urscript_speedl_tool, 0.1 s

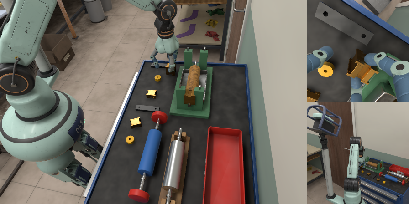R -2 573 724, 0 100 1, 98 0 -22, 45, tips 0 -50 147, 20 9 148, -19 8 147. Base. Camera 1572, -9 74 67, 99 12 0

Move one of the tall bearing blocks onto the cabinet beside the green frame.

speedl(in_tool([-0.005, 0.008, -0.005, 0.00, 0.00, 0.00]), a=5)
rq_move(177)
set_thumb([0.000, 0.000, 0.000])
set_index([0.010, 0.000, 0.000])
set_middle([0.000, -0.011, 0.000])
set_base([0.000, 0.000, 0.00])
